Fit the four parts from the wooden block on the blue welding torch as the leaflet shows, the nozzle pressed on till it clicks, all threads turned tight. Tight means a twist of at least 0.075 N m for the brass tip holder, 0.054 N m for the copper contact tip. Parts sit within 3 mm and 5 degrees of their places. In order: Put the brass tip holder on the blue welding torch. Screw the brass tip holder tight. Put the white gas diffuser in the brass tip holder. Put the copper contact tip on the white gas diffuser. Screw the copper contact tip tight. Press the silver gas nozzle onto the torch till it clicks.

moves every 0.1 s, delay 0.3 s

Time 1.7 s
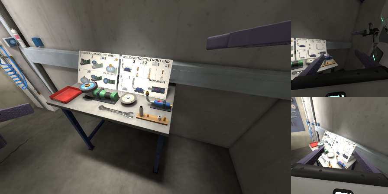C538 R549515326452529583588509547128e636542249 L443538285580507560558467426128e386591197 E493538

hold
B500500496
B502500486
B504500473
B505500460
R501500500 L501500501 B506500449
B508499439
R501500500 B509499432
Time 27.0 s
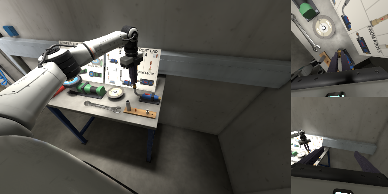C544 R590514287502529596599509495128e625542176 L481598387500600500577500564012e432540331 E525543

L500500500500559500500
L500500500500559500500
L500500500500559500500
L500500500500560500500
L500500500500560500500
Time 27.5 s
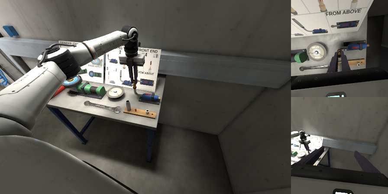C544 R590514287503529596599509495128e625542176 L481598387500600500591500459012e432539331 E525543

L500500500500559500500
L500500500500559500500
L500500500500559500500
L500500500500560500500
L500500500500560500500
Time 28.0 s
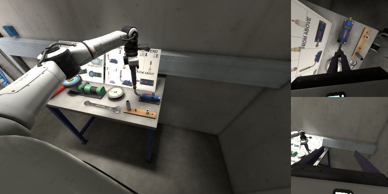C544 R590514287503529596599509495128e625542176 L481598387500600500503500400012e432539331 E525543

L500500500500559500500
L500500500500559500500
L500500500500559500500
L500500500500559500500
L500500500500559500500
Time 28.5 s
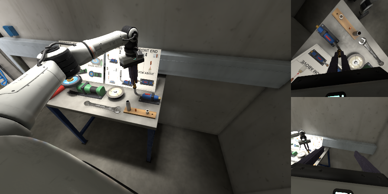C544 R590514287503529596599509495128e625542176 L481598387500600500407500463012e432539331 E525543

L500500500500556500511
L500500500500536500500
L500500500500509500500
L500500500500477500500
L500500500500453500500
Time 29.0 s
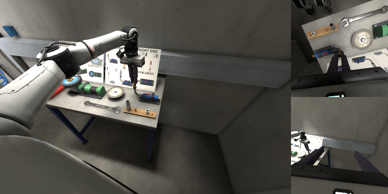C544 R590514287502529596599509495128e625542176 L481598387500600500412500547014e432538331 E525543

L500501500500442500500
L500501500500441500500
L500500500500441500500
L500499500500440500500
L500500500500440500500
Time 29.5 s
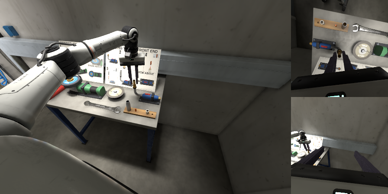C544 R590514287503529596599509495128e625542176 L481598387500600500405500470023e432539331 E525543

L500500500500441500500
L500500500500441500500
L500500500501440500500
L500500500501440500500
Re501500500 L500500500500440499500e498498500
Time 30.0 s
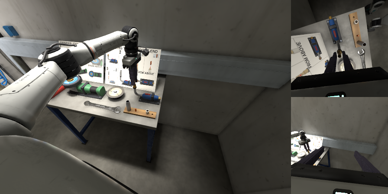C544 R590514287503529596599509495128e625542176 L481598387500600500485499401023e433539331 E525543

L500500500500441499500
L500500500500441500500
L500500500500441500500
L500500500500440500500
L500500500500440500500
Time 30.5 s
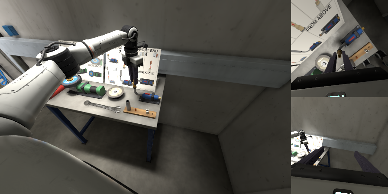C544 R590514287503529596599509495128e625541176 L481598387500600500588500453023e432539331 E525543

L500500500500441500500
L500500500500441500500
L500500500500440500500
L500500500500440500500
L500500500500441500500
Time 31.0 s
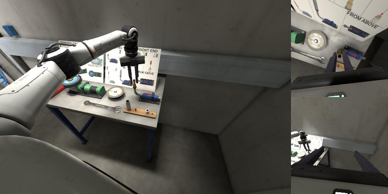C544 R590514287503529596599509495128e625541176 L481598387500600500581500559023e432539331 E525543

L500500499500441500500
L500500499500445500477
L500500500500465500500
L500500500500492500500
L500500500500524500500
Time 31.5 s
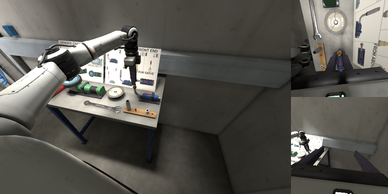C544 R590514287502529596599509495128e625541177 L481598387500600500495500600023e432540331 E525543

L500500500499548500500
L500500500500557500500
L500500500500559500500
L500500500500560500500
L500500500500559500500
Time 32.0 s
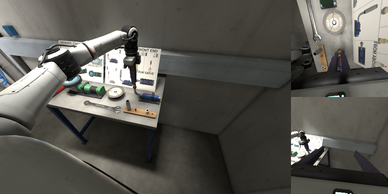C544 R590514287502529596599509495128e625541176 L481598387500600500552500586012e432540331 E525543

L500500500500559500500
L500500500500559500500
L500500500500560500500
L500500500500560500500
L500500500500559500500
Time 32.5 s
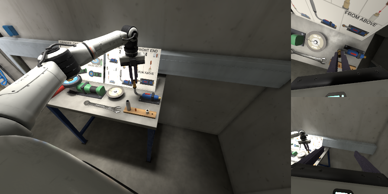C544 R590514287503529596599509495128e625541177 L481598387500600500600500503012e433539331 E525543

L500500500500559500500
L500500500500559500500
L500501500500559500500
L500501500500560500500
L500501500500560500500
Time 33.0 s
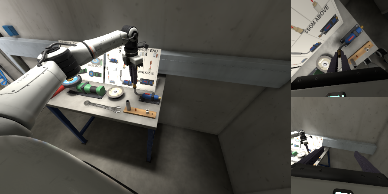C544 R590514287502529596599509495128e625541176 L481598387500600500546500411012e432539331 E525543

L500501500500559500500
L500501500500559500500
L500501500500559500500
L500501500500559500500
L500501500500560500500
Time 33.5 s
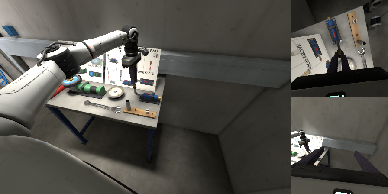C544 R590514287503529596599509495128e625541177 L481598387500600500441500420012e432539331 E525543

L500501500500560500500
L500501500500559500500
L500501500500555500511
L500501500500535500500
L500500500500513500500
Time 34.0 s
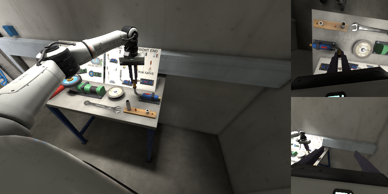C544 R590514287502529596599509495128e625541177 L481598387500600500402500518012e432538331 E525543

hold
L500500500500500500500
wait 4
L500500500500475500500
L500500500500450500500
L500500500500442500500
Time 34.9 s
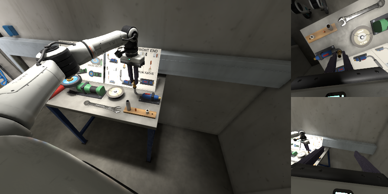C544 R590514287503529596599509495128e625541176 L481598387500600500412500548023e432538331 E525543

L500500500500441500500
L500500500500440500500
L500500500500440500500
L500500500500441500500
L500500500500441500500e499498499
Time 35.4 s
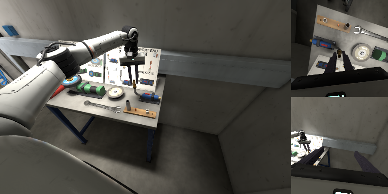C544 R590514287503529596599509495128e625541176 L481598387500600500409500459023e432539331 E525543

L500500500500440500500
L500499500501440500500
L500500500501441500500
L500500500500441499500
L500500500500440499500
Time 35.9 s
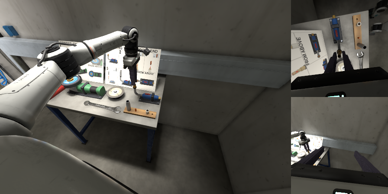C544 R590514287503529596599509495128e625542177 L481598387499600500508500400023e432539331 E525543

L500500500500440500500
L500500500500441500500
L500500500500441500500
L500500500500440500500
L500500500500440500500
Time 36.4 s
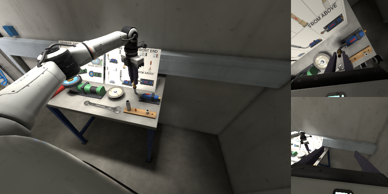C544 R590514287502529596599509495128e625542177 L481598387500600500589500454023e432540331 E525543

L500501500500441500500
L500501500500441500500
L500500500500440500500
L500499500500440500500e500498501
L500500500500441500500
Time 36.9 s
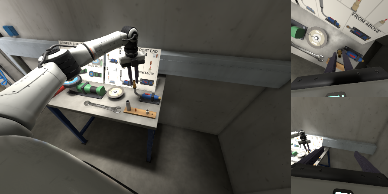C544 R590514287503529596599509495128e625542177 L481599387500600500580500559023e432541331 E525543

L500500500500445500477
L500500500500466500500
hold
hold
hold
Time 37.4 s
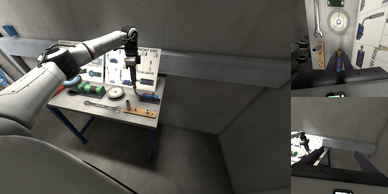C544 R590514287502529596599509495128e625541176 L481598387500600500489500599023e432540331 E525543

hold
hold
L500500500500524500500
L500500500500549500500
L500500500500559500500
L500500500500559500500
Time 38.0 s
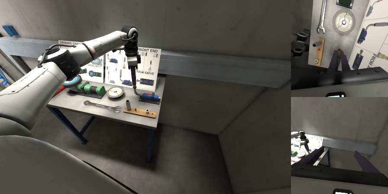C544 R590514287503529596599509495128e625541176 L481598387500600500499500600012e432540331 E525543

L500500500500559500500
L500500500500559501500
L500500500500560501500
L500500500500560500500
L500500500500559500500
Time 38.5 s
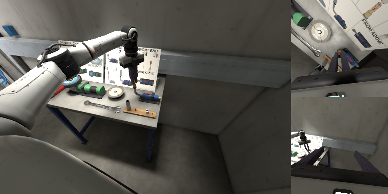C544 R590514287502529596599509495128e625541176 L481598387500600500589500546012e432539331 E525543

L500500500500559500500
L500500500500559500500
L500500500500559500500
L500500500500560500500
L500500500500560500500
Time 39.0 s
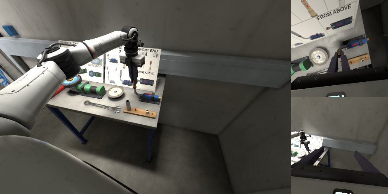C544 R590514287502529596599509495128e625541176 L481598387500600500580500440012e432539331 E525543

L500500500500559500500
L500500500500559500500
L500499500500559500500
L500498500500559500500
L500497500500560500500
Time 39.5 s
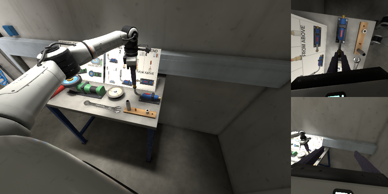C544 R590514287502529596599509495128e625541176 L481598387500600500481500402012e432539331 E525543

L500497500500560500500
L500496500500560500500
L500496499500560500500
L500497499500560500500
L500497499500557500500
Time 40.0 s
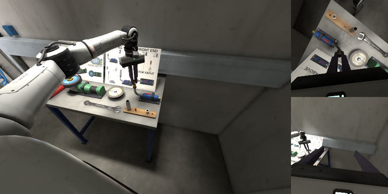C544 R590514287502529596599509495128e625541176 L481598387500600500404500473013e432538331 E525543

L500497500501536500500
L500498500501513500500
hold
hold
L500499500500501500521
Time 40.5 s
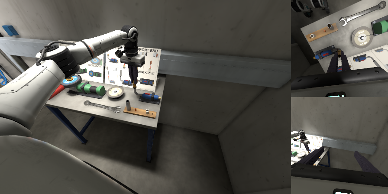C544 R590514287503529596599509495128e625541176 L481598387500600500411500546012e432538331 E525543

hold
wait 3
L500501499
hold
hold
hold
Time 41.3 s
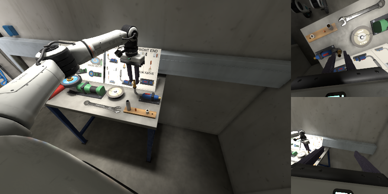C544 R590514287503529596599509495128e625541176 L481597387500600500412500547033e432538331 E525543

L499487500500497500500
L500473499500491500500
L502471495501476499500
L504479490503461497500
L505489483505454494500
L506498476506453491500e464502492
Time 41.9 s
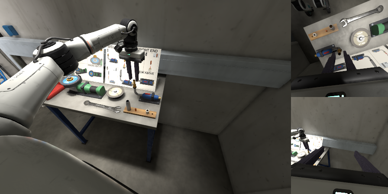C544 R590514287502529596599509495128e625541177 L482589386501600501405500531033e432534331 E525543

L507503473506454489500
L509503472505454487500
L509503472503454484500
L508503473501455482500
L508503473500455480500
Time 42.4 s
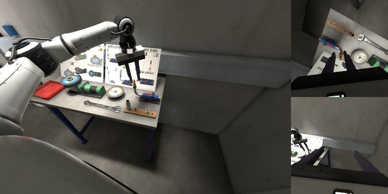C544 R590513287502529596599509495128e625541176 L486587373511598519421521442033e414536326 E525543

L509503473498456479500
L510503473496457477500
L509504473495458476500
L509507473494460474500
L510512474493461473500
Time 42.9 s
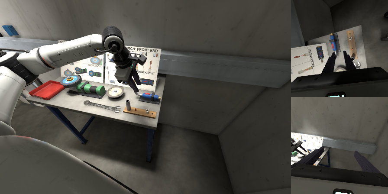C544 R590513287502529596599509495128e625541176 L490588359525591532491535407033e401540320 E525543

L511522477492464472500e484512487
L511531481492469472500
L509539488495480479500
L507542496499490487500
L506536501501496493500
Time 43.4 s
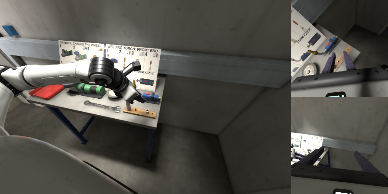C544 R590514287502529596599509495128e625541177 L496600346543578546568505427033e393547313 E525543

L503526502502499497500
L501513502
L500504501
hold
hold
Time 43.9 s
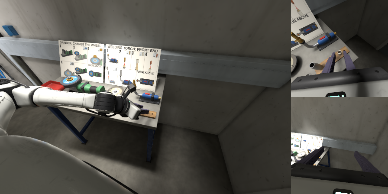C544 R590514287502529596599509495128e625541176 L498614346547573550573500431033e392556310 E525543

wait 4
L499500501
hold
hold
hold
L503507503
L506514506
L509517508
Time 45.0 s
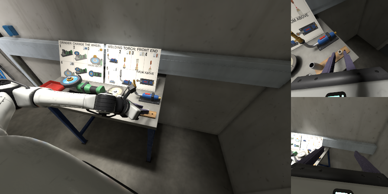C544 R590514287503529596599509495128e625541176 L498614346547573550573500431033e392555310 E525543

L509517509
L508514508e509505506
L506511506
L504505504
L501502501
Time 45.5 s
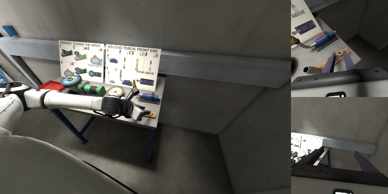C544 R590514287503529596599509495128e625541176 L502622350547573550573500431033e396560313 E525543

hold
L500500500500500499467
L500500500
hold
hold
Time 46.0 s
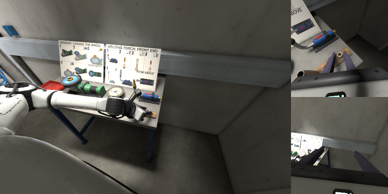C544 R590513287503529596599509495128e625541176 L503623351547573550573500431033e397560314 E525543

hold
hold
hold
hold
L500493500
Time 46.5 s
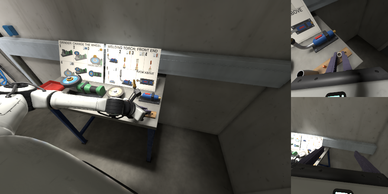C544 R590513287502529596599509495128e625541176 L503623351548572550573500431018e397560313 E525543

L500484501
L500469500
L500455500
L500446500
L500442502e500474505
L496441508501498500500
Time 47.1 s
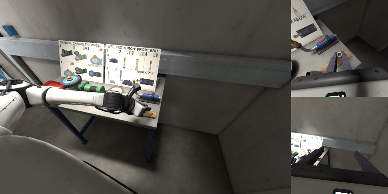C544 R590513287503529596599509495128e625541176 L503611352548572550573500431018e396555314 E525543

L491444516502496498500
L482455531504494496500
L474468544506491495500
L470480551508489494500
L469490554509488494500
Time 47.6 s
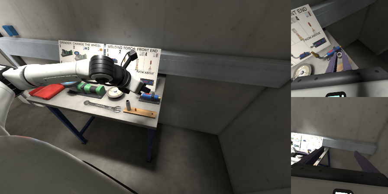C544 R590513287502529596599509495128e625541176 L499581359547570555576500435018e393544314 E525543

L471497550508489495500
L475504541507491496500
L484512525505494498500
L494517510
L499512502
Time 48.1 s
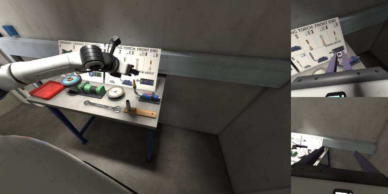C544 R590513287502529596599509495128e625541176 L482577387540556573588500452018e387545308 E525543

hold
hold
hold
hold
hold
L501510500
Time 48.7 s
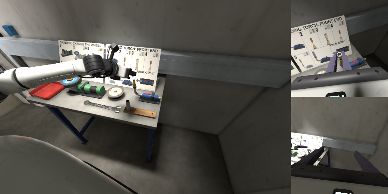C544 R590513287502529596599509495128e625541176 L481581388539555574588500453018e387546307 E525543

L501519500
L500519500
L500513500e498500499
L500508500
L500504500
L499503501
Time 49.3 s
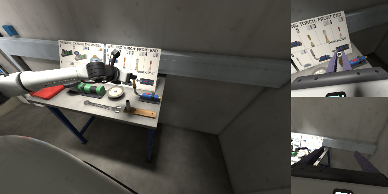C544 R590513287502529596599509495128e625541176 L482588388539555574588500453018e387548307 E525543

L499501502
L502500501
L504501501
L503501502
L501501502
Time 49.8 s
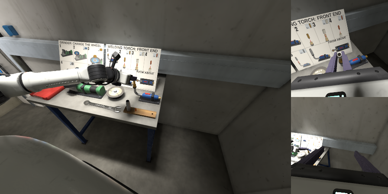C544 R590513287503529596599509495128e625541176 L482589388539555574588500453018e387548308 E525543

L500503502498500500500
L500504502496500501500
L501503501
L501501501499500501500
hold
